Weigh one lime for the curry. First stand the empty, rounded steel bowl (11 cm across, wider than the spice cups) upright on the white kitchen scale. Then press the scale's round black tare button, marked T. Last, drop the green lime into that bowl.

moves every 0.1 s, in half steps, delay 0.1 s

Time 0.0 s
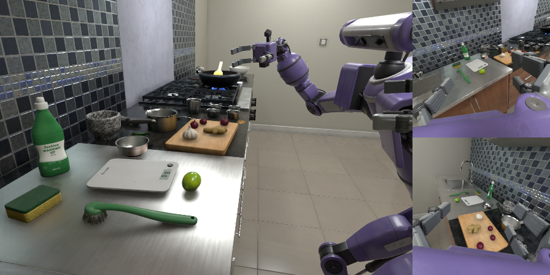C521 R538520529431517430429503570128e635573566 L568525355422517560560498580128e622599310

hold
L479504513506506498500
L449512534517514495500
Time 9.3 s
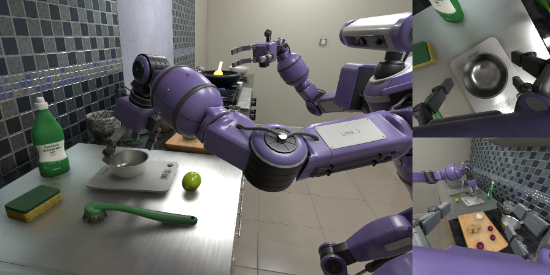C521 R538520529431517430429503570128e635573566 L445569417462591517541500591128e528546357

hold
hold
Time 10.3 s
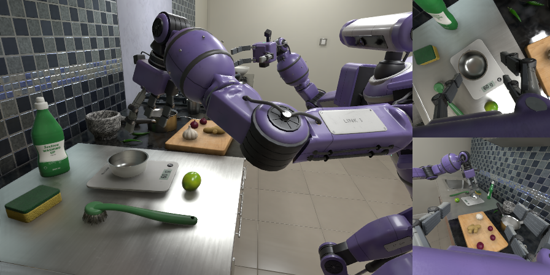C521 R538520529431517430429503570128e635573566 L462551426465592517547501588067e527538358

L540558533496508495460e504518490
L521586520497506497460e505540487
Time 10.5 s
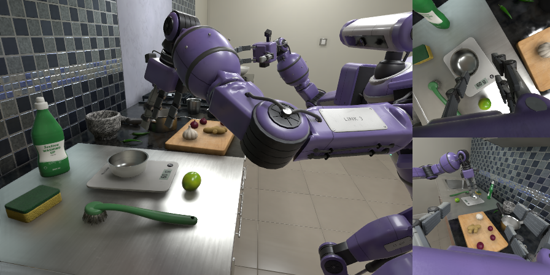C521 R538520529431517430429503570128e635573566 L465556429466593516549502587040e527539357

L506594510498506496475e504544490
L500588504498506496500
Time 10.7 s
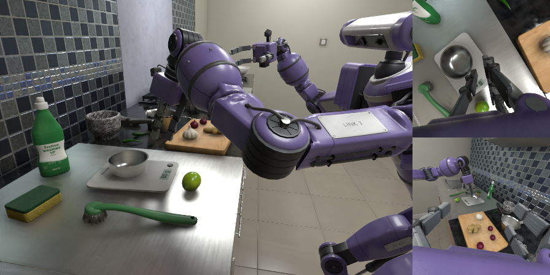C521 R538520529431517430429503570128e636573566 L466567430468593516551503586015e528544356

L497574503498506496500
L497558503499504498500
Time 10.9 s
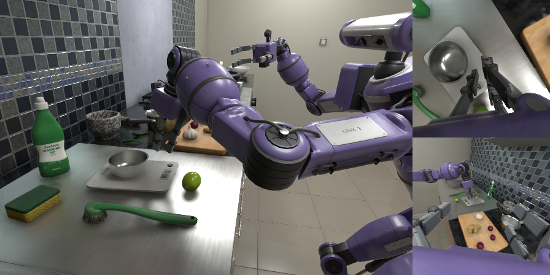C521 R538520529431517430429503570128e636573566 L465575430469594516553503585015e529548356

L498548501
L498534501
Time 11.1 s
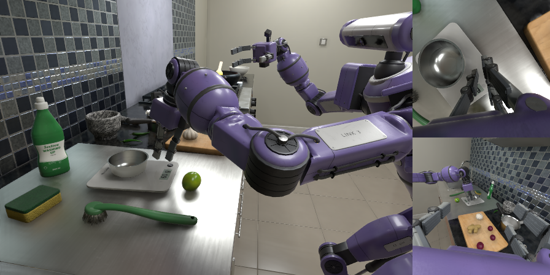C521 R538520529431517430429503570128e635573566 L465581431470594516553503585015e529550355

L500520500
L500514500
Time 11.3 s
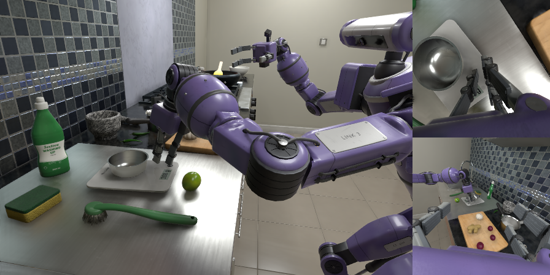C521 R538520529431517430429503570128e635573566 L465582431469594517553502585015e529551355

hold
hold
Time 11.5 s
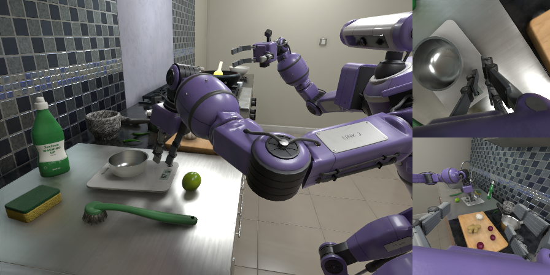C521 R538520529431517430429503570128e635573566 L465582431470594517553502585015e529551355

hold
L505484491498498501540
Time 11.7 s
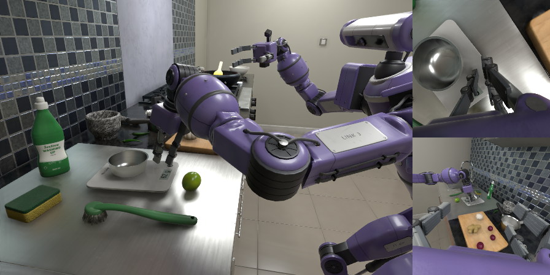C521 R538520529431517430429503570128e635573566 L465581431470594516553502585015e529551355

L515458483497496499540
L534450467499494498540
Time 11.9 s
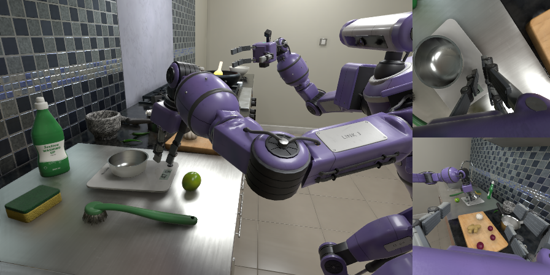C521 R538520529431517430429503570128e635573566 L467578429470594515552503586016e529549354

L552464448499494498540
L560482436499492498540
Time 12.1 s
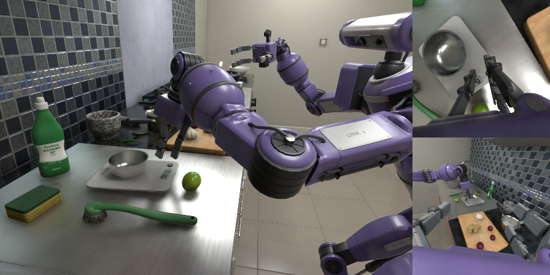C521 R538520529431517430429503570128e635573566 L474573422470594514549503587053e531547348

L561494432498490496540
L561500434498492496500
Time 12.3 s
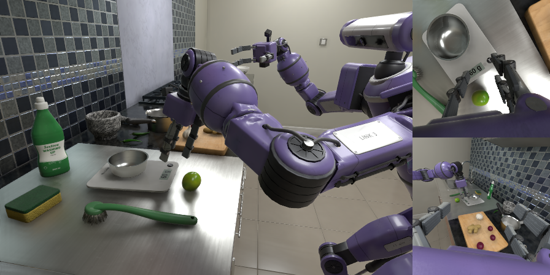C521 R538520529431517430429503570128e635573566 L479573416470595513546503589069e535546340

L560502436498492496500
L553502444498492496500
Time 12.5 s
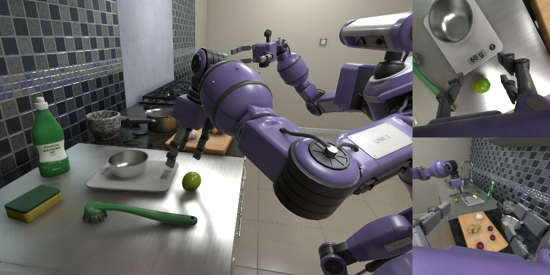C521 R538520529431517430429503570128e635573566 L487573408470595511543503590083e540545333

L542500455498494496500
L524500475
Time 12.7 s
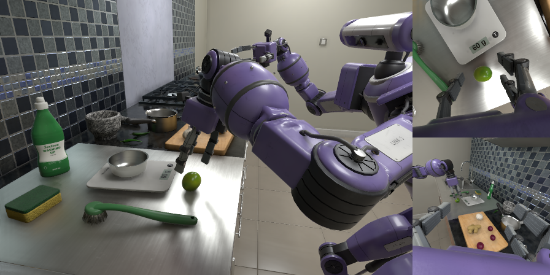C521 R538520529431517430429503570128e635573566 L491573403471595510541503591083e544544327

hold
hold
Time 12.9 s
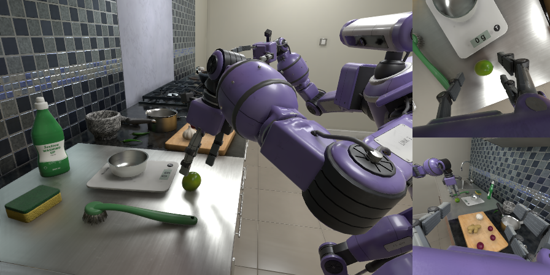C521 R538520529431517430429503570128e635573566 L492573403471595510542503591083e545543326

hold
L494532502
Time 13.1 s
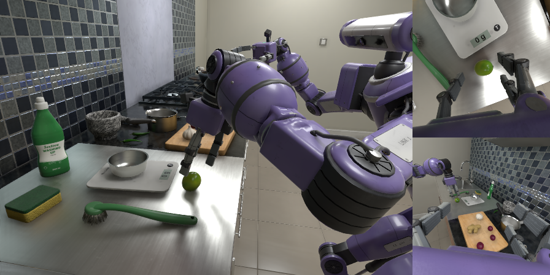C521 R538520529431517430429503570128e635573566 L491573403471595510542503591083e545543326

L491562504
L491562504
